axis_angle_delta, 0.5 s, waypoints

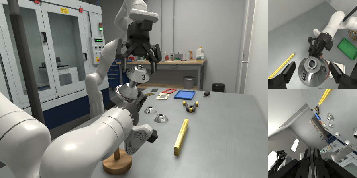R 631 74 198, -30 95 -1, -59 -19 -79, 9. L 626 91 303, 30 -42 -86, -59 -78 18, 85. Camera 922 -301 365, -62 75 -25, 78 62 -5

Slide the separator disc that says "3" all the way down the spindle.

right position: 0.0 0.0 0.1; rotation: 0.04 1.00 -0.05 0.3; gripper: 0.0
left position: -0.3 0.1 -0.4; rotation: 0.81 -0.53 0.24 0.3
